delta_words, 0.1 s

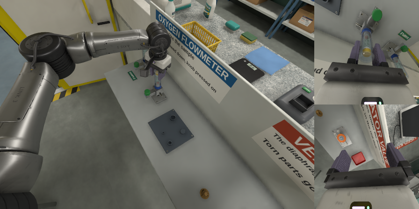R 412 266 -157, 18 88 43, 90 -33 30, 94. L 3 462 436, 0 100 0, -77 0 64, 33. Base. Head 30 59. Camera 633, 0 86 51, 100 0 0

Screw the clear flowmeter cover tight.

R right 0 L away 1 cw 3 open 15 B500500500
